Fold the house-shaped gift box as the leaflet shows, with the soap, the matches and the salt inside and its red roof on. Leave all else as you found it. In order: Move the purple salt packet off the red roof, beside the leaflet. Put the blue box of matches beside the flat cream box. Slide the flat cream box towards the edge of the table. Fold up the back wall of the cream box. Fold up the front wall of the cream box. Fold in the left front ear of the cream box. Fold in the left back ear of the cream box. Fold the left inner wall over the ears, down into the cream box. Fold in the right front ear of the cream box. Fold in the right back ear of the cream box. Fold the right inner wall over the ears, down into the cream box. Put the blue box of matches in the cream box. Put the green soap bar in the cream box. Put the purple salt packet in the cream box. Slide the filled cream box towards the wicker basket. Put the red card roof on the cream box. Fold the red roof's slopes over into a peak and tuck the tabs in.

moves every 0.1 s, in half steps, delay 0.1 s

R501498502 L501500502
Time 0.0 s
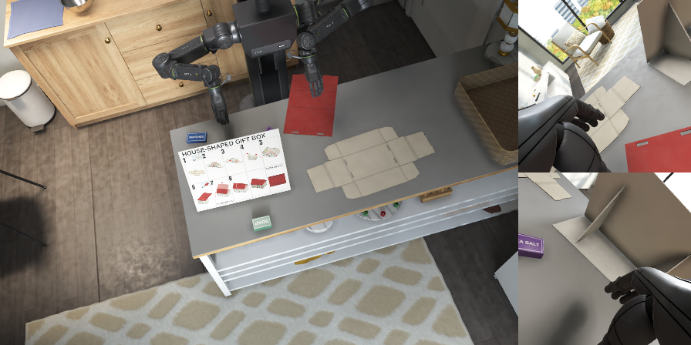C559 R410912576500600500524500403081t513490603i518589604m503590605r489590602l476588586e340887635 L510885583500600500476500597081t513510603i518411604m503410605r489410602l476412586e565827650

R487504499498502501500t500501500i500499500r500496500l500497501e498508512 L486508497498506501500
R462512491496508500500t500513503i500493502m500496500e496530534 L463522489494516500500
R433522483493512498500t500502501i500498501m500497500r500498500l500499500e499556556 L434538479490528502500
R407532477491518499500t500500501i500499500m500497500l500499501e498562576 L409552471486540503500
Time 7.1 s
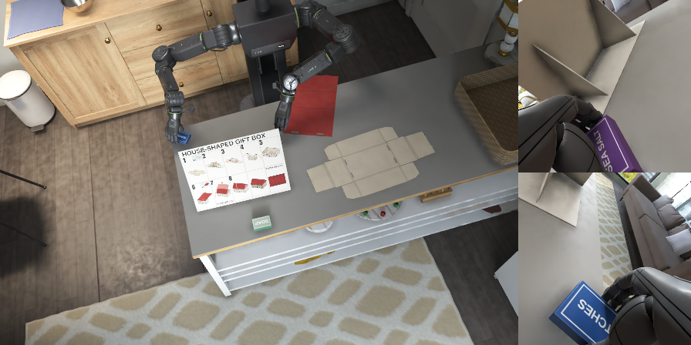C559 R351930561499599511464509407047t513507604i518567605m503567605r489566602l476563592e337890651 L476924567498600495542506591065t513500604i518423605m503422605r489422602l477428593e550855619

R419490480510538504500 L578484517496488501500e560494543
R419488480510536504500 L578486517496488501500e558498544
R421488480509536505500 L578486517494488502500e557500546
R421488480509536505500 L579486516494488502500e557496551
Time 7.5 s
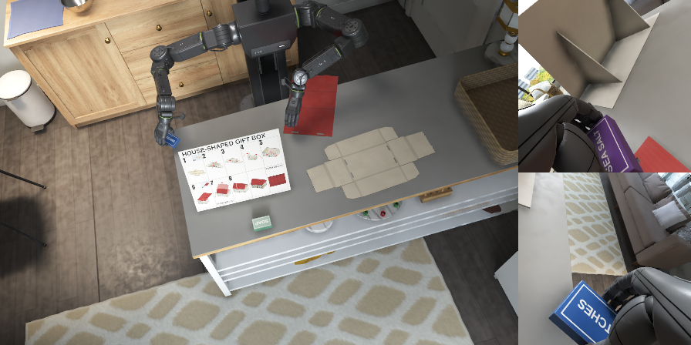C559 R339929557500599517446514417047t513507604i518567605m503567605r489566602l476563592e337884645 L487922570497600492536508593065t513500604i518423605m503422605r489422602l477428593e560854626

R421490480509536505500 L580486518494488502500
R419490480510536504500 L578488518496488501500
R419490480510536504500 L578488518496488501500
R431490484509530505500 L578488517496488501500
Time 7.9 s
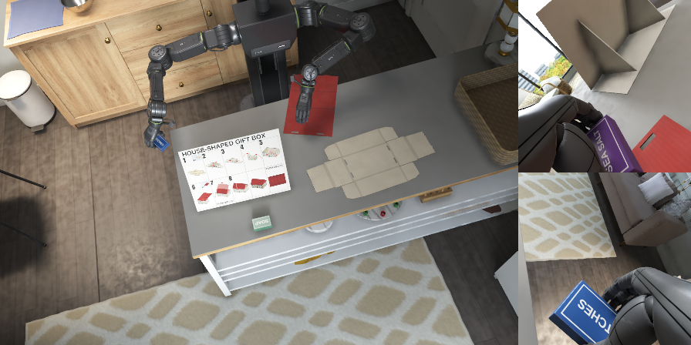C559 R327928554502598522431517429047t513507604i518567605m503567605r489566602l476563592e338877638 L499920572497599489530511595065t513500604i518423605m503422605r489422602l477427592e569854634

R455490490504520505500 L578486517494490502500
L566488515496492501500
hold
Rt498513499
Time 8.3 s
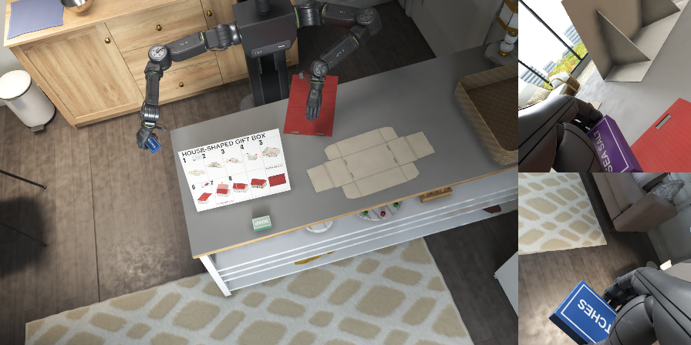C559 R320927552503597524424518438047t513507604i518567605m503567605r489566602l476563592e340871632 L510918574496599487525514596065t513500604i518423605m503422605r489422602l477427592e576855643

L508498503500498500500
hold
hold
hold
L501496504
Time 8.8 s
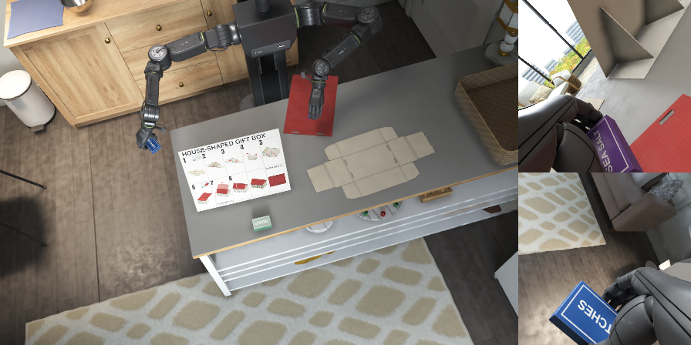C559 R320927552502597524424517438047t512507604i518567605m503567605r489566602l476563592e340871632 L511918574496599487524514596065t513500604i518423605m503422605r489422602l477427592e578856645

R501488502e502484495 L501488502e497484499
R501476502e502472495 L501476502e497472499
R501460502t500513499e501460497 L501462502e497460499
R501446504e501454497 L501450504e500452500
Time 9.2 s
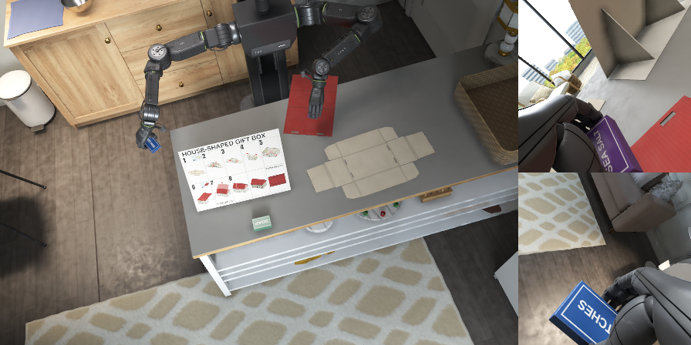C559 R320925552502597524424517438047t512507604i518567605m503567605r489566602l476563592e340869632 L511916574496599487524514596065t513500604i518423605m503422605r489422602l477427592e577854645

R501436504e501446497 L501440504e500444500
R501432504e501440497 L503432503e500438500
R501432504e501436497 L503430501e500436500
R501434504e501434497 L503434501e499436498
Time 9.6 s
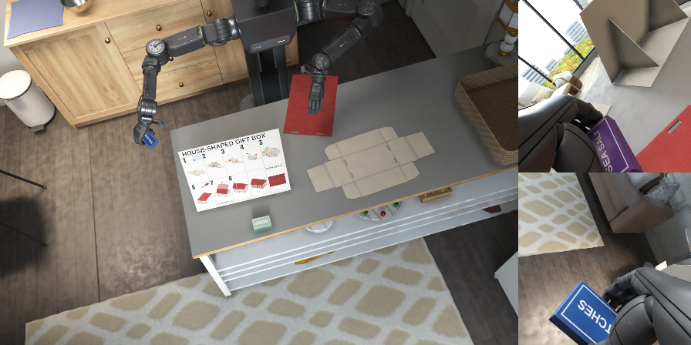C559 R320916552502597524424517438047t512507604i518567605m503567605r489566602l476563592e340862632 L511907574497599487524514596065t513500604i518423605m503422605r489422602l477427592e577846646

R501432504e501434497 L501434502e499436498
R501432502e501434497 L501434502e499436498
R501432502e501434497 L501434502e499436498
R501434504e502432495 L501434504t501487501i499507501e499436498
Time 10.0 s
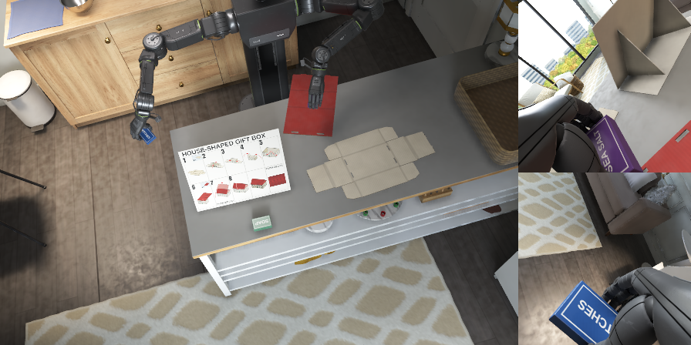C559 R320906552502597524424517438047t512507604i518567605m503567605r489566602l476563592e340853632 L511897574497599487524514596065t513500604i518423605m503422605r489422602l477427592e577836646

R501434504t501513499i499493499e501432497 L501436504e499436498
R503434503e501432497 L501436504e499436498
R503432503e501432497 L501434502e499434498
R501432504e502432495 L501434502e499434498
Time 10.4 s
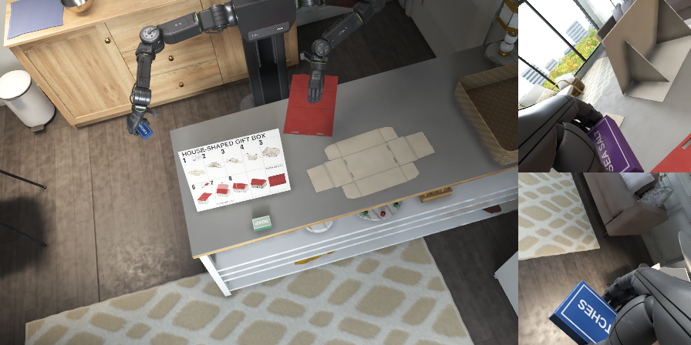C559 R320897552502597524424517438047t513507604i517567605m503567605r489566602l476563592e340843632 L511888574497599487524514596065t514500605i517422606m503422605r489422602l477427592e578827646

R501432502e502432495 L501434502e499434498
R501434502e502432495 L501436504e499436498
R501434504e502432495 L501436504t499487500r501503500e499436498
R501432504e501432497 L501434504e499434498
